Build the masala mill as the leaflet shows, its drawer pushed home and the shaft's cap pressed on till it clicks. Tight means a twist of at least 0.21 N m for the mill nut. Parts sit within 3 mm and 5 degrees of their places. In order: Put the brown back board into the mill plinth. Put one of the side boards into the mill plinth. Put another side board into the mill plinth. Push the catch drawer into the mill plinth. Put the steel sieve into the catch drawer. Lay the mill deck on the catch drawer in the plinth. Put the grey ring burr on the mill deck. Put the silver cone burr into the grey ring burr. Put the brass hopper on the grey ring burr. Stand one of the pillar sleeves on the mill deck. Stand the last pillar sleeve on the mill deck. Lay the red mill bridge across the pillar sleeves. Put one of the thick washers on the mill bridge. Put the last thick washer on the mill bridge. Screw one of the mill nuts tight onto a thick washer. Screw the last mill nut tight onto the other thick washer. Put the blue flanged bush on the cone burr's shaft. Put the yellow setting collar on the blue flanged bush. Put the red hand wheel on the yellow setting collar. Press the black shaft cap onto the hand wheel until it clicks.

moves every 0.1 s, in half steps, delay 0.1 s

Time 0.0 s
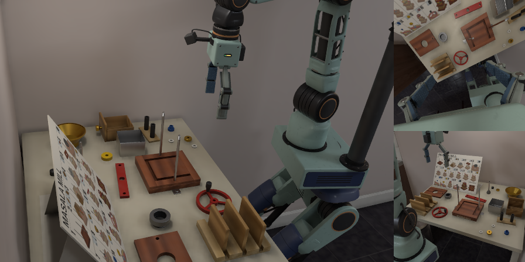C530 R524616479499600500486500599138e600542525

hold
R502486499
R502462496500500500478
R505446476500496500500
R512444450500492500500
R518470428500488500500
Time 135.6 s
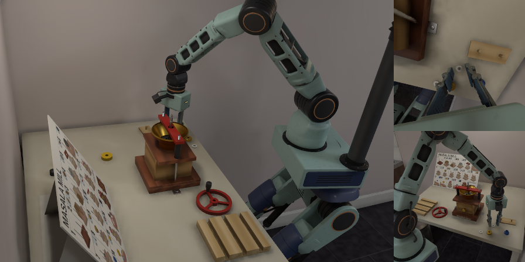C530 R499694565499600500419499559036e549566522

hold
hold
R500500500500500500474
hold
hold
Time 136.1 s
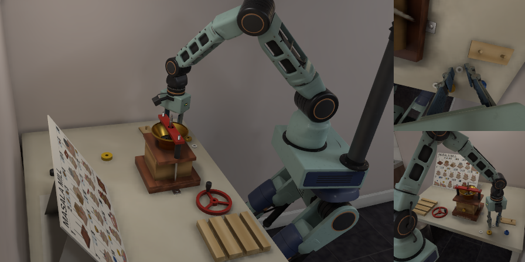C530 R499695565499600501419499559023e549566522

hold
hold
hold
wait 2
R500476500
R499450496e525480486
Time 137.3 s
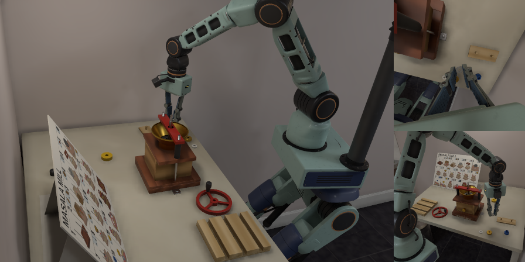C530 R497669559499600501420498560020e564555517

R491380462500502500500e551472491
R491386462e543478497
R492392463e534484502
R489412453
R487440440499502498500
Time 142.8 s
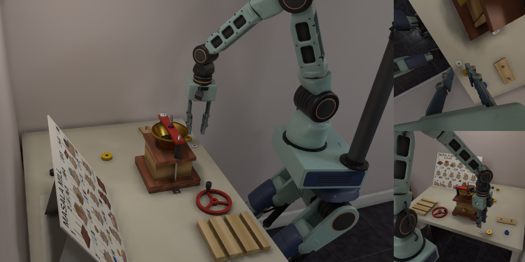C530 R520682559499600500401499485037e573550524

R500514500
R500504500
hold
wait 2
R500516500
R500532500
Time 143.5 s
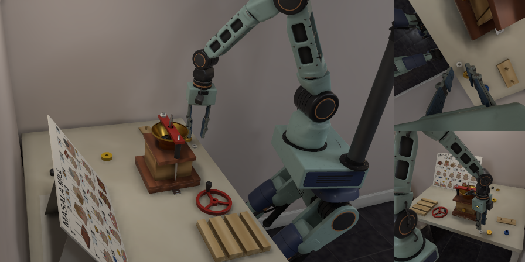C530 R520684559499600500401499485037e570551525

R500542500e466518495
R500540500
R499532498
R498522501
R500512500
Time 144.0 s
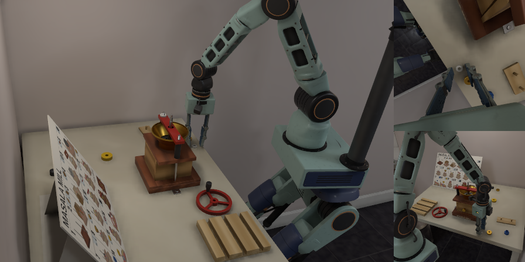C530 R520694559499600500401500485037e563555525

hold
hold
R500500500500500500472
hold
hold
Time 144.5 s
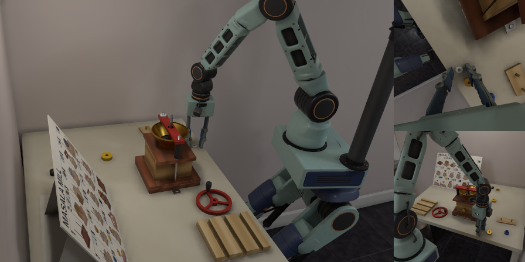C530 R520695559499600500401499485031e562555525

hold
hold
hold
hold
hold
R499476498
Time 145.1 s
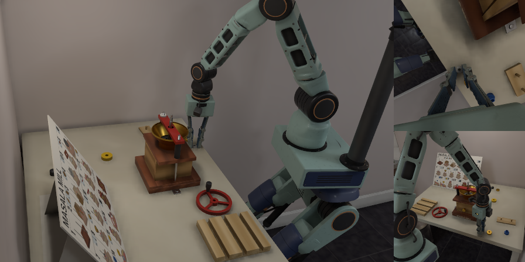C530 R520695559499600500401499485019e562555525

R498448494
R493424475
R488412454
R484398439502502499500e581468484
R485394434e578472493
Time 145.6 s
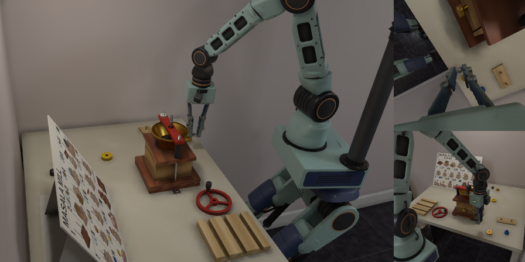C530 R518674550498600501401499486019e579547522

R483396432
R485404434
R481414426499502498500
R477420414
R476424403
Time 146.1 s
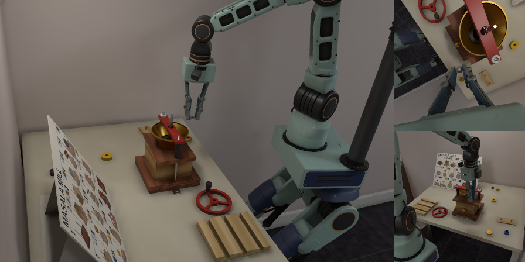C530 R513649531499600501401499487019e593543524

R475424398499502498500
R477430404
R479444410
R479474410
R478508416
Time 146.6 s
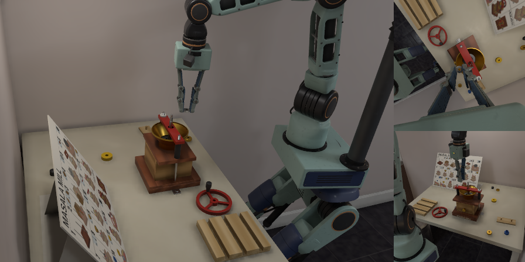C530 R506633506499600500401499488019e592544518

R484538437500502500500e476514455
R491552459498502501500e482512463
R495548481
R499534496
R500518500
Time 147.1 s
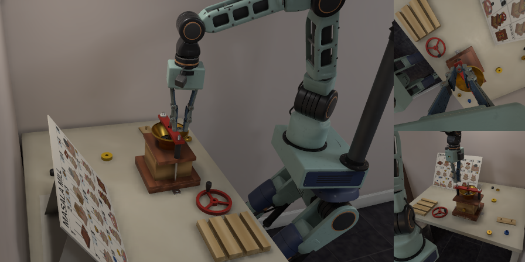C530 R503644496499600500401499489019e587547510

hold
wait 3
R501502502
R501506502
R500510500
R500512500
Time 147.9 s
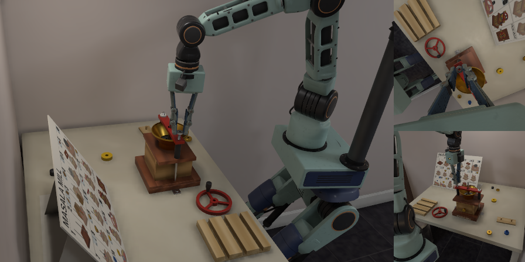C530 R504645496499600500401499489019e586547510

R500510500
R500510500
R500510500
R500510500
R500510500
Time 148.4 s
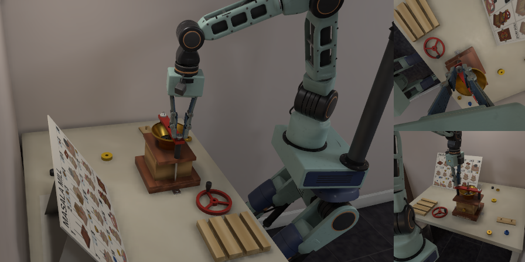C530 R504648496499600500401499489019e585547509

R500510500
R500508500
hold
hold
R500500500500500500513
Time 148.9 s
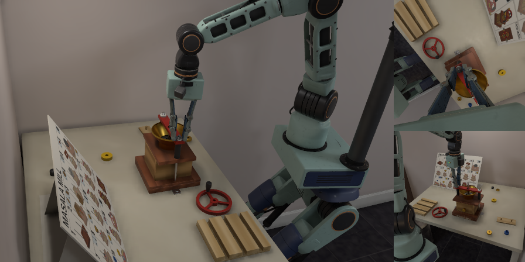C530 R504650496499600500401499489019e585548509

hold
hold
hold
hold
hold
R500476500
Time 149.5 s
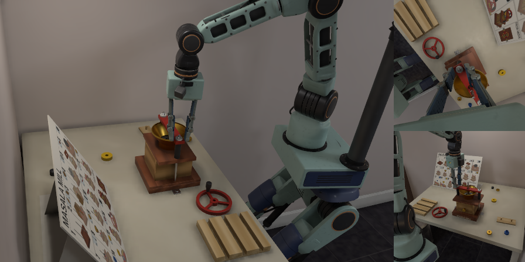C530 R504650496499600500401499489032e585548509

R500450503
R503434520
R506432544500500500513
R509454574
R512484594499498498500
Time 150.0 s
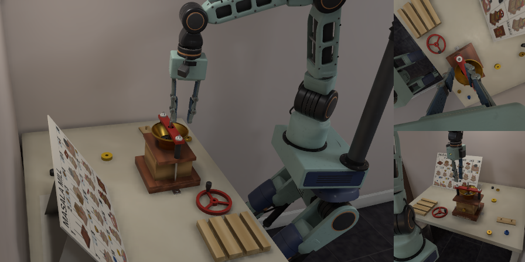C530 R505635505498600500401498489041e591544517

R513510606
R514522607502498499500
R513544603
R512566594
R511582597502498499500e471508492
